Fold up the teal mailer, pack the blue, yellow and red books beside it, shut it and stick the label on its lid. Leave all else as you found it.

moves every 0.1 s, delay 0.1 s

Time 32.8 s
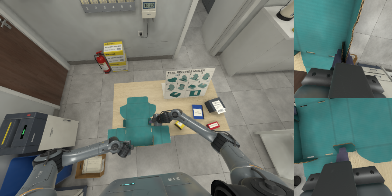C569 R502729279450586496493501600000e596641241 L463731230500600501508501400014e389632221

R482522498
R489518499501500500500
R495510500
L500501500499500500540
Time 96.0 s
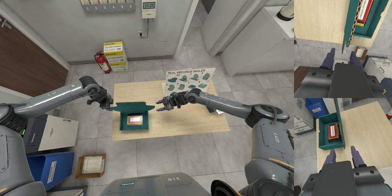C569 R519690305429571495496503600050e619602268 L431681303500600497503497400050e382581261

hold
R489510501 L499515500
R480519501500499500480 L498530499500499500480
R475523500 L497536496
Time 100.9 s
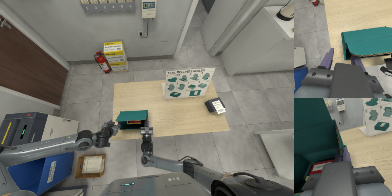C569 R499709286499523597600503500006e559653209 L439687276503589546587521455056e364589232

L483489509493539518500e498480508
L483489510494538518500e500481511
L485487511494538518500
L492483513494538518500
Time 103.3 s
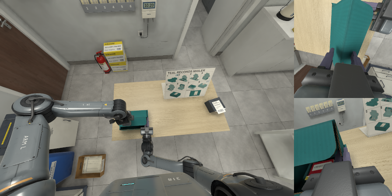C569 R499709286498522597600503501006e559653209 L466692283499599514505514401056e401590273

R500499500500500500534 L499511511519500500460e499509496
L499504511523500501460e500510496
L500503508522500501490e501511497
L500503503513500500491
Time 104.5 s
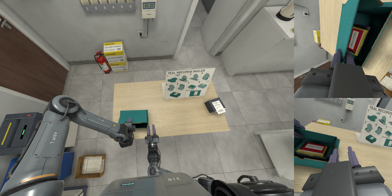C569 R511703270493530595583448522030e580648189 L466706278497575566503566425034e417602276

R532495499497484456500 L500521488497499500500e515512499
R537495498497483456500 L500511490489500499500e496500498
R542496499498483458500e540484500 L501503489480500499518e467496491
R549498501499486468500 L500500493477500499500e453502480
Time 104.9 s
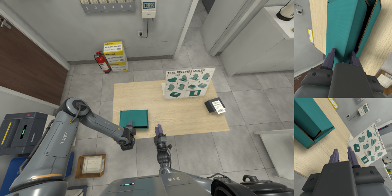C569 R526701269492540592525412540030e598642191 L467713273497582557504557418055e414604274

R555500501499489480500 L500502495477500498525e458507477
R559501504500492491500 L500504496477500498500e477504486
R559502505501494498500 L501506497479500499500
R558503505500495500500 L500509498487500499500
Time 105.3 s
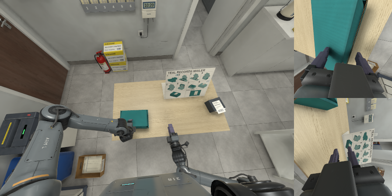C569 R550701270489542590495409542030e620629196 L467714270499597525505525403087e403605268

R558503505500495500500 L500514500495500499500
R557503504500495500500 L500518499
R558503504500495500500 L500518499
R558503505500495500500 L500512500
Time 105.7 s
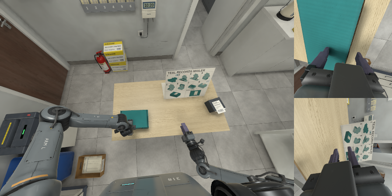C569 R576702272482542589492409542030e635613203 L467720269500598518505518402087e404608267

R557503505500495500500 L500501500
R557503505500495500500 L497480501
R558503504500495500500 L492459504498500500460e486475506
R557503505500495500500 L476461512496500500460
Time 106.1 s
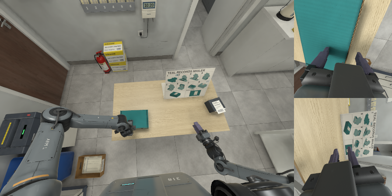C569 R605704274474542587488409540030e641602207 L465712270500599517505517402087e401603267

R557503505500495500500 L461474518494500500460
R556503504500495500500 L452483519492500500500
R557503504500495499500 L451486520492500500500
R558503505500495499500 L451488522493500500460e474474486
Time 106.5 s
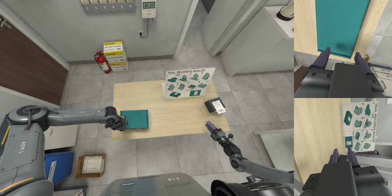C569 R627705276467542585485409539030e641601209 L449704277500600508505508400066e386591262

R557503505500495500500 L455489521493500500460
R554503505500495500500 L472493512496500500467
R552503505500495499500e476540500 L490498504
R536502501e481529501
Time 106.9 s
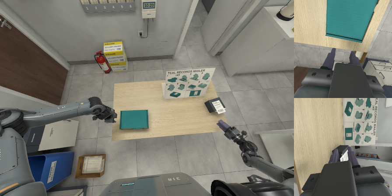C569 R654706278459542581481409538030e634616208 L433700284500600500505500400047e380585258

R514501499e492511501
R502501500e499501500
Re501499500
R500500500500500500500
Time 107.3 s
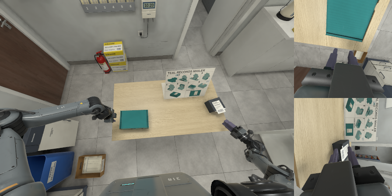C569 R658706278459542581481409538030e632618208 L433700284500600500505500400014e380585259

hold
L500500500
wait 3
Re504497499 Le500501500
Re508496497 L500499500e498503500
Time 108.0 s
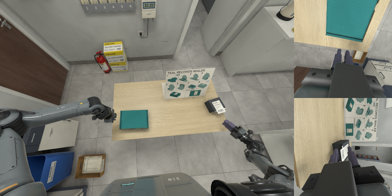C569 R657706278459542581481409538030e632618208 L433700284500600501505500400014e380585259

R501499500e511495497 Le497505499
Re512494498 Le497506498
Re513494499 Le496507498
Re513495500 Le496508498
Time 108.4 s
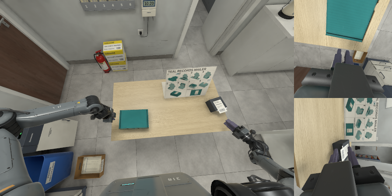C569 R658699278459542581481409538030e637608207 L433693284500600501505501400014e379580258

Re512495501 Le496509498
Re511496502 Le496509498
R500500500e509497503 Le497509498
Re507498503 L500500500e497509498
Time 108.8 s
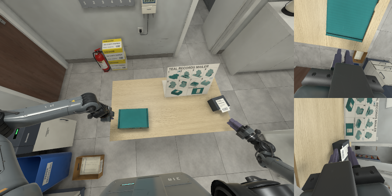C569 R658691278459542581481409538030e642599208 L433685284500600501505501400014e377577257

Re506499503 L500501500e498507499
R500500500 Le499506499
L500501500
hold
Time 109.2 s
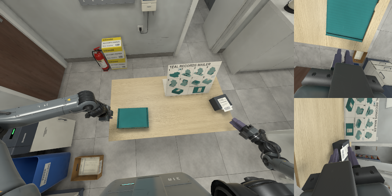C569 R658687278459542581481409538030e644594209 L434681284500600501505501400014e376575256

hold
R500501500
L500500500
hold
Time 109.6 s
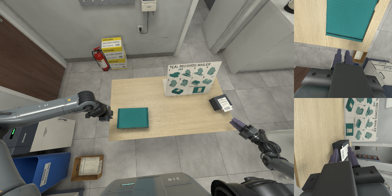C569 R658687278459542581481409538030e644595208 L433681284500600500505500400014e376575256

R502501501
R517506510
R532512521
R531517531499501500500
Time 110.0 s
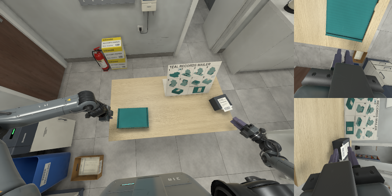C569 R667691284459542581481409538030e640604209 L434681284500600500505500400014e376575256

R520520536
R507518534
R498514529
R495510523
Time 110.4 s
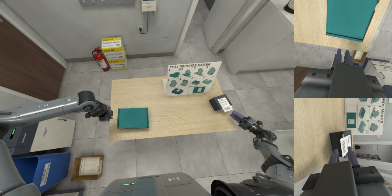C569 R669697297459542581482409538030e632618221 L433681284500600501505501400014e376575256

R495507519500500499470
R498504511
R499502504
hold
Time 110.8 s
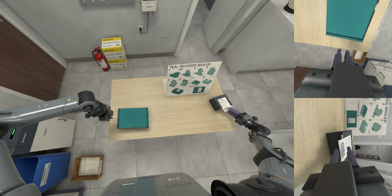C569 R668699302459542581481409538012e630620225 L433681284500600501505501400014e376575256

hold
hold
R501502499
R502499494
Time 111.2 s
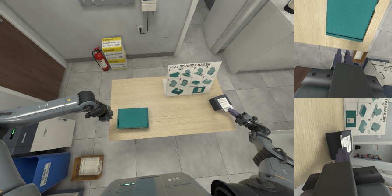C569 R667698302459541581483409537003e630620225 L433681284500600500505500400014e376575256

R504493489
R506487482
R506479481
R503475483
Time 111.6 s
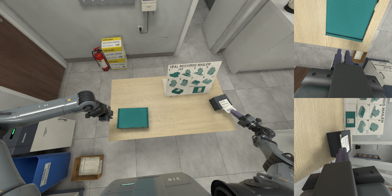C569 R669692296460543581481410538000e636612218 L433681284500600500505500400014e376575256

R498475484500501500500
R485479485
R470485488501502500500
R456492491501503500500
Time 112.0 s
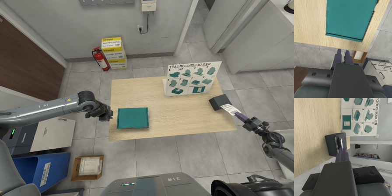C569 R661683289463543582482410539000e644594213 L434681284500600500505500400014e376575256

R448496491500503501500
R445497491500504501500
R444497492500504501500
R444498492500503500500
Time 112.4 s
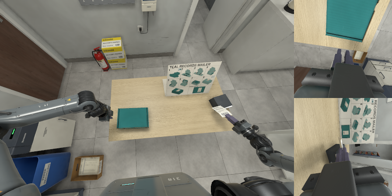C569 R637682286468543584485410540000e648579218 L433681284500600500505500400014e376575256

R445497493501503500500
R445497492500504501500
R445498492500504501500
R445498492500503500500
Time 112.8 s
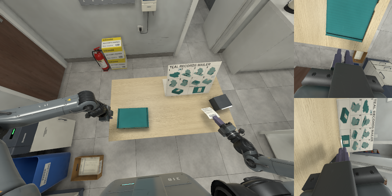C569 R615681283473543586487410541000e648578219 L433681284500600500505500400014e376575256

R444497492500503500500
R445497492500504500500
R445497492500504500500
R445497492500503501500
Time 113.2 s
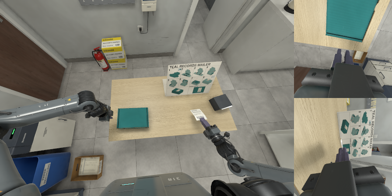C569 R591679279478543588489410541000e646588212 L433681284500600500505500400014e376575256

R448497493500503501500
R467498495500502500500
R488499498
hold
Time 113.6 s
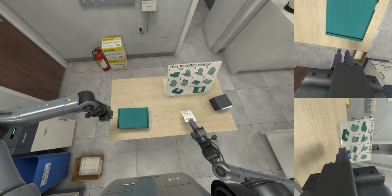C569 R576678277481543588491410542000e642598205 L433681284500600500505500400014e376575256

hold
hold
hold
R501501500
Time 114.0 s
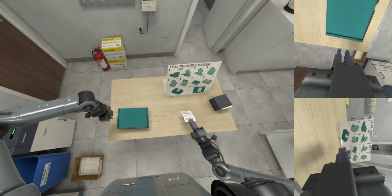C569 R576678277481543588491410542000e642598205 L433681284500600500505500400014e376575256

L500501500
R500501500e498501499 L500501500e502497502
Re496499497 Le503494503
Re494496495 Le503493502
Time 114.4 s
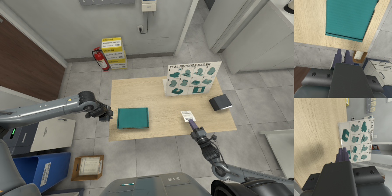C569 R576680277481543588491410542000e642600204 L434683284500600500505500400014e377575257

Re493496495 Le504492503
R500501500500500500500e493496495 Le504492502
Re493495496 Le504493502
Re492494496 Le504492502
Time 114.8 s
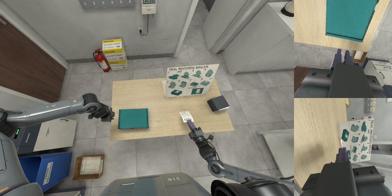C569 R576688277481542589491409541000e639605202 L433691284500600500505500400014e378580258

Re492494495 Le505491502
R499500499e493494496 L500500500e504492502
Re494495497 Le503493501
Re496496498 Le502495501
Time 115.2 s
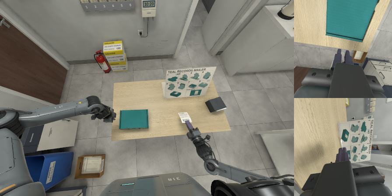C569 R576696277481542588491409541000e636611200 L434699284500600500505500400014e380584259

R500499500 L500499500
hold
hold
hold
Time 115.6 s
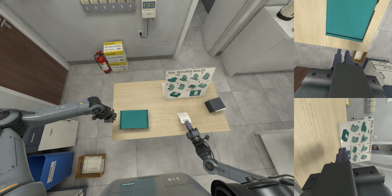C569 R576697277481543588491410542000e635611200 L434700284500600500505500400014e380585259

hold
R476499498
R452499496
R441499494
R443498494
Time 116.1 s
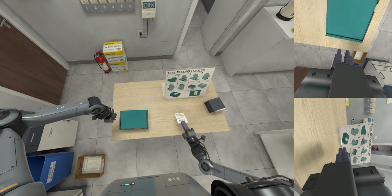C569 R563697276481543588491409542000e628621196 L433700284500600500505500400014e380585259

R445498495
R444498495
R443498495e459528492
R444499496e456527495
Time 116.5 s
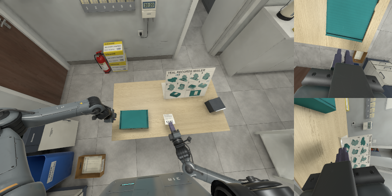C569 R538696274481543588491410542000e611634191 L434700284500600500505500400014e380584259

R444500499
R444500500
R444500501
R444501502
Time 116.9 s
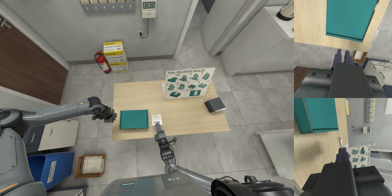C569 R513697273481543588491409542000e590645189 L434700284500600500505500400014e381585259

R444501502
R443501502
R444501502
R448501502
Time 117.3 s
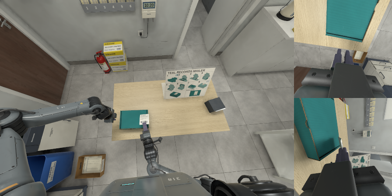C569 R485697274481542589491409541000e566650190 L433700284500600500505500400014e381585259

R468500501500500500500
R490500500
hold
hold
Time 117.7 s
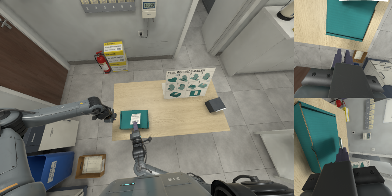C569 R477697275481542589491409541000e558650190 L434700284500600500505500400014e380585259

hold
hold
R501519500 L521505505
R501537500 L542510511
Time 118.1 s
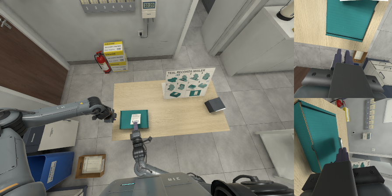C569 R476701274481543588491409542000e557650191 L437701285500600500505500400014e383586261

R503536501 L552511514501500500500
R501527500 L551510514e542515526
R500515499 L549511513501501500500e545513524
R501505500 L549512512501501500500
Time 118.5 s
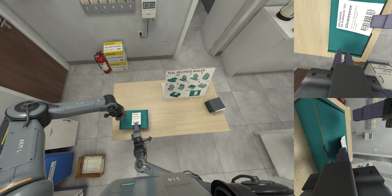C569 R477713275481542589491409541000e553650193 L459706291500600501504501400014e402593272

L548517509501500500500
L542522506
L526522503
L508518501
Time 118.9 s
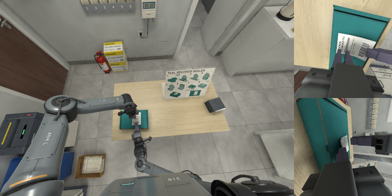C569 R477713275481542589491409541000e553650193 L476715294500600502504502400014e418602276

L499514500
R499500500500500500526 L499511501
L500507500
R500500500500500500500
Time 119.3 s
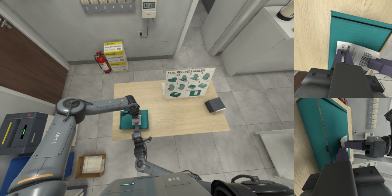C569 R477713275481542589492409541000e553650193 L476718294500600502504502400013e419604275

R500500500
hold
hold
R501500499
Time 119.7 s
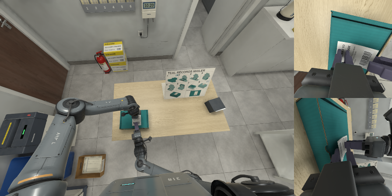C569 R477713275481542589492409541026e553650193 L476719294500600503504503400013e420604275

R501501497 L500506499500500500500
R502501492
R505496482e508499492
R511491473500500500540 L500504499
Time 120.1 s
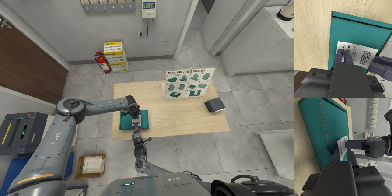C569 R478713271481542589492409541026e555650191 L476719294500600503504503400013e420604275

R524489475500500500540 L500497498
R535488483500500500540 L500490494
R541487489501500500540 L502491485e494494501
R543487491501500500537 L501499476
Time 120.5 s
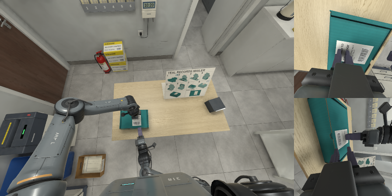C569 R489708263481543588491410542040e570648185 L476716292500600503504503400014e418603275

R545488491 L500509480
R542489492 L500514491
R526493496 L501510499
R508497499 L501504500
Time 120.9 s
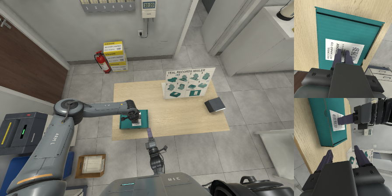C569 R507703259481542589491409541070e587644182 L476719285500600503504503400013e417605274

L501497498
L501489494
L501490484
L500498475
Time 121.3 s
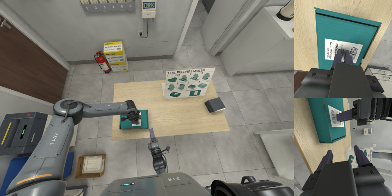C569 R508702259481542589491409541070e587644182 L477716283500600503504503400014e416604274

L500510479e501506497
L500516492
L501511499
L500502499500500500540
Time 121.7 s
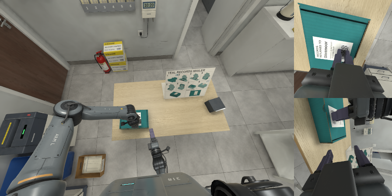C569 R508702259481542589491409541070e587644182 L477719277500600503504503400013e416606273

L496485498500500500540
L489465496500500500540
L473462493500500500540
L461471489500500500540e459476491
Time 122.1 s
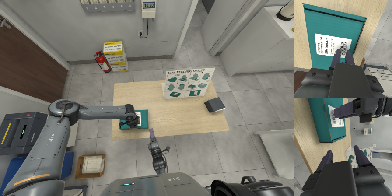C569 R508702259481542589491409541070e587644182 L474709275500600503504503400033e407600273

L455477485499500500530e456476485
L454479486e455477479
L454480486
L458481487
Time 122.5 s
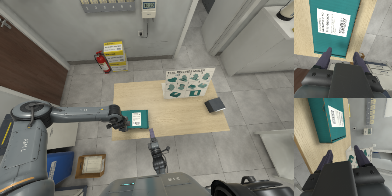C569 R508703259481542589491409541070e587644182 L454699269500600503504503400071e387590264

L474488492
hold
L501500500
hold
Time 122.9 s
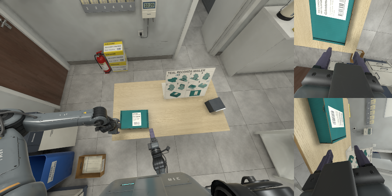C569 R508703259481542589491409541070e587644182 L445695267500600503504503400071e381587259

hold
hold
hold
hold
